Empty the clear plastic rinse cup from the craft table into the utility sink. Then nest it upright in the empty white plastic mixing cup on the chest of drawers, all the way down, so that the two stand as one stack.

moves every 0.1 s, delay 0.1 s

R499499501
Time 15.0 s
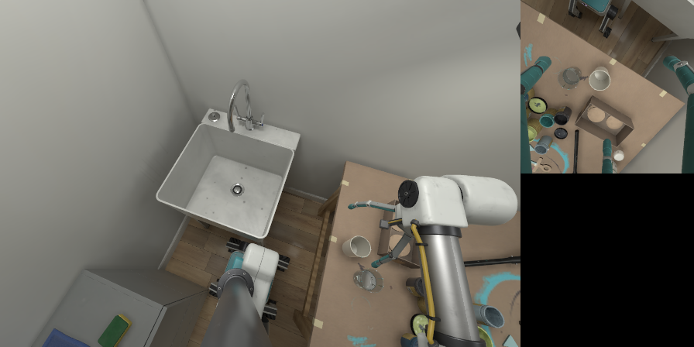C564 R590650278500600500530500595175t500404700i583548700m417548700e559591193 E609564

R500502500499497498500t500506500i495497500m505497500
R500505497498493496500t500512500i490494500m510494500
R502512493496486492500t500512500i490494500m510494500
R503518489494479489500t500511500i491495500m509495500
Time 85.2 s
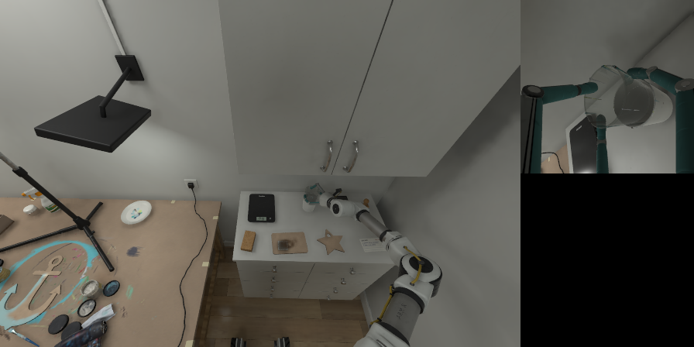C545 R577732444474555580518584448062t500478696i544513700m458513700e623663305 E500545

R497506497
R497505498
R498504498
R498504498
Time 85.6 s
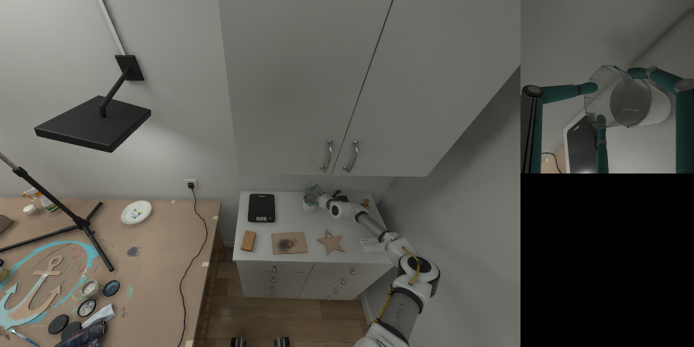C545 R577734444474555580518584448062t500478696i544513700m458513700e623665306 E500545

R498504498
R497504498
R497502498i474497497
hold
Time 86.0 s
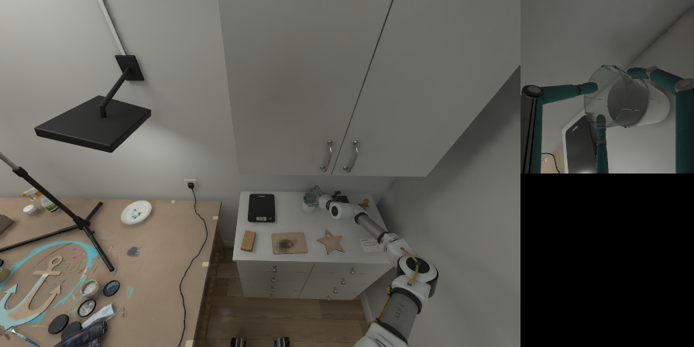C545 R577736444474554580518584449062t500478696i544513700m458512700e623666306 E500545

hold
hold
hold
hold
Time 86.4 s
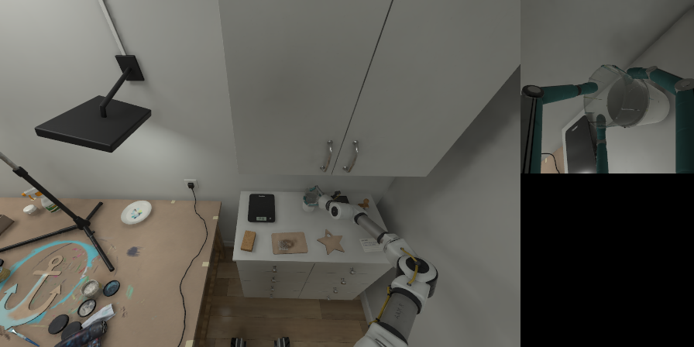C545 R577736444474554580518584449062t500478696i544513700m458512699e623666306 E500545

hold
hold
Ri477493497m522493497
Rt500492502i484497498m515497498
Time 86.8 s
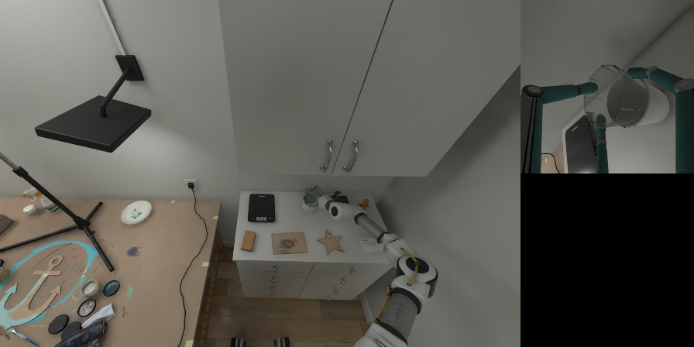C545 R577736444474554580518584449062t500477697i544512700m457511699e623666306 E500545

Rt500476503i498506500m500506500
Rt500465503i510513500m489514500
Rt500472501i512515500m487516500
R498499498i509516500m491516500
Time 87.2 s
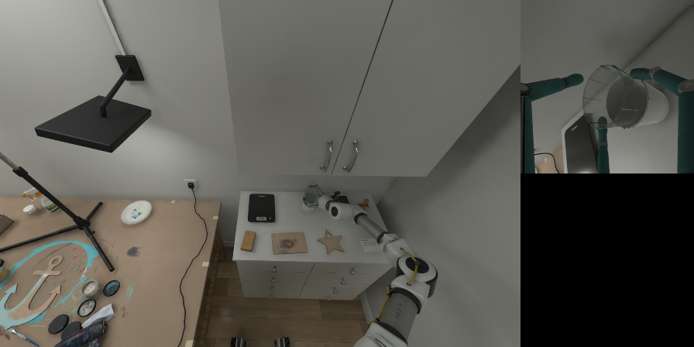C545 R576737444474555580518584448100t500443700i552523700m448523700e623667306 E500545

Ri502508500m498508500
hold
Ri499499500
R499497493
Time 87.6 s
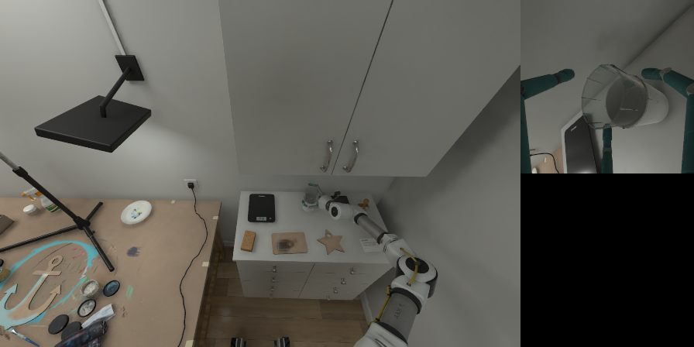C545 R577737444474555580518584448110t500439700i554531700m446531700e623667306 E500545

R501496486
R505493473
R509490461e521474476
R511488451e525471469
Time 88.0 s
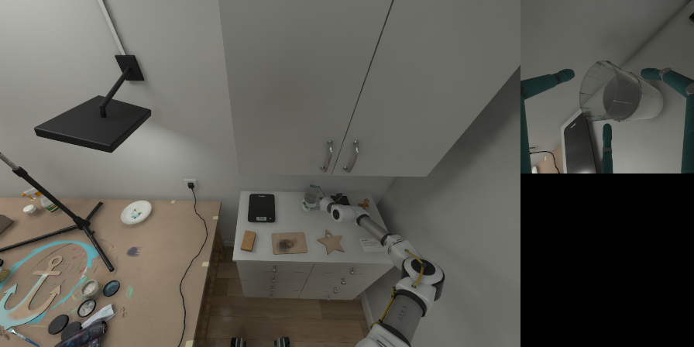C545 R579735435474554580518584449110t500439700i554531700m446531700e627662301 E500545

R512486445e528477460
R512484444e530491453
R512482445e529498450
R510484452e525502453
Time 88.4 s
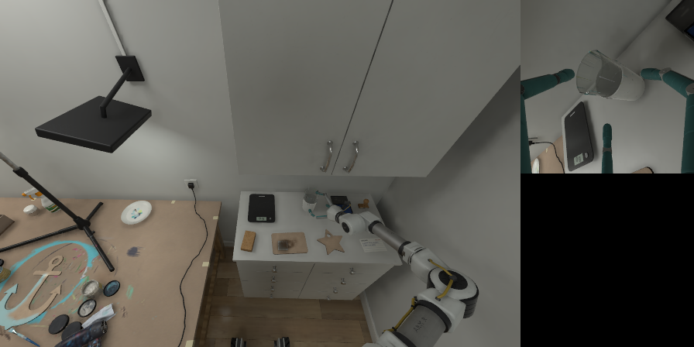C545 R585730419474554580518584449110t500439700i554531700m446531700e636655288 E500545

R506486461e518502461
R502491474e511503475
hold
hold
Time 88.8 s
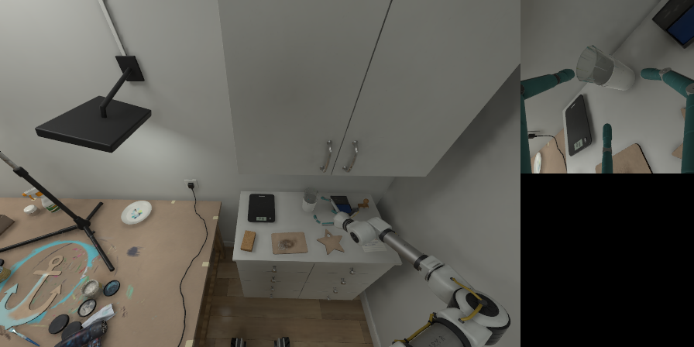C545 R587728411474554580518584449110t500439700i554531700m446531700e641655278 E500545

hold
hold
hold
hold
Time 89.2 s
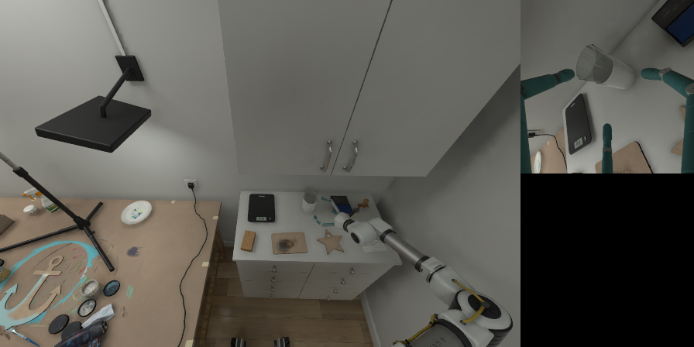C545 R587728411474555580518584448110t500439700i554531700m446531700e641655278 E500545

R496499497
hold
hold
hold
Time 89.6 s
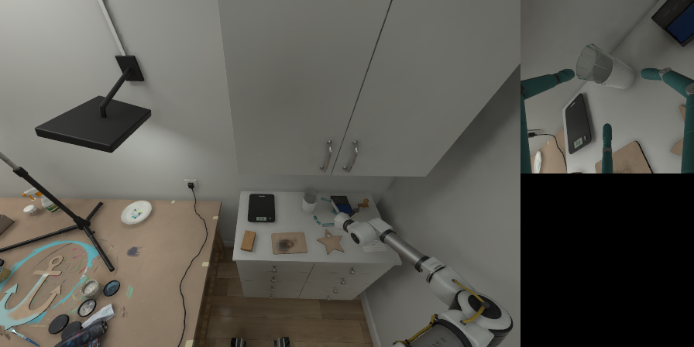C545 R587728411474555580518584449110t500439700i554531700m446531700e641655278 E500545

hold
hold
hold
hold
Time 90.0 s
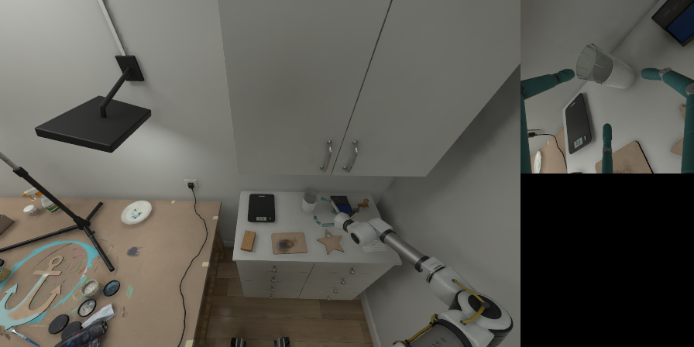C545 R587728411474555580518584448110t500439700i554531700m446531700e641655278 E500545

hold
hold
hold
hold
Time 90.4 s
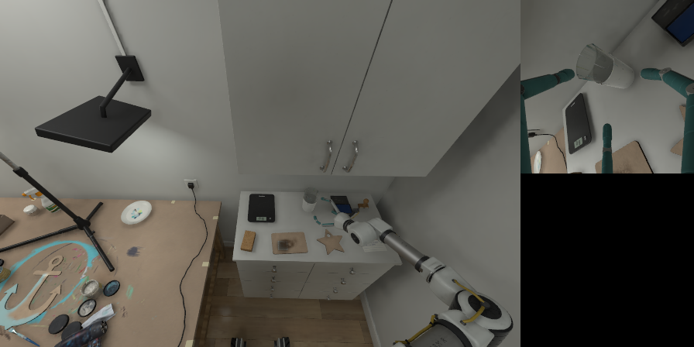C545 R587728411474555580518584448110t500439700i554531700m446531700e641655278 E500545

hold
hold
hold
hold
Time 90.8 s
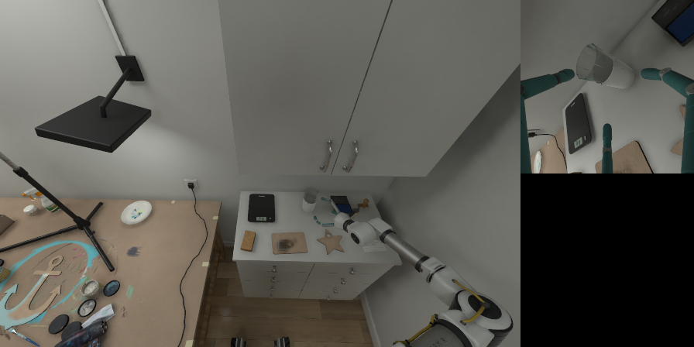C545 R587728411474555580518584448110t500439700i554531700m446531700e641655278 E500545

done
